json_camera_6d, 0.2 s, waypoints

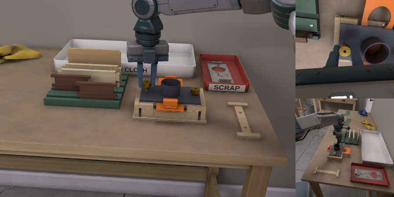R -3 -46 953, -3 88 48, 99 -4 13, 24. Camera 496, 2 -88 -47
{"arm": {"position": [-0.003, -0.046, 0.953], "rotation": [-0.132, -0.474, 0.870, 0.991, -0.041, 0.128], "gripper": 0.024}}

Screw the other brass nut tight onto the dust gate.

{"arm": {"position": [-0.004, -0.042, 0.955], "rotation": [-0.117, -0.477, 0.871, 0.993, -0.033, 0.115], "gripper": 0.014}}
